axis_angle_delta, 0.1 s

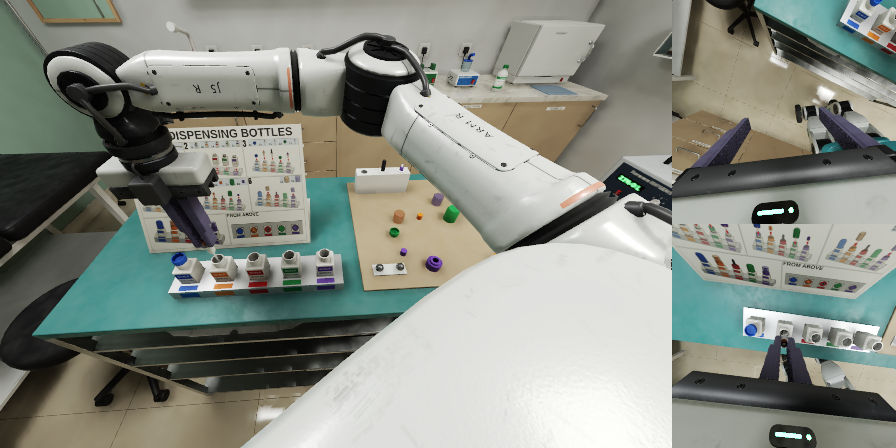R 504 -6 157, 0 0 -100, -54 -84 0, 12. L 330 310 250, 0 0 -100, 0 -100 0, 128. Base. Head -36 46. Camera 135 -47 482, 56 -41 -72, -59 -81 0

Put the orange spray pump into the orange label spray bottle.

right position: 0.0 0.0 -3.0; rotation: 0.55 -0.73 -0.40 0.1; gripper: 0.9
left position: 0.0 0.0 0.0
base: 0.0 0.0 0.0
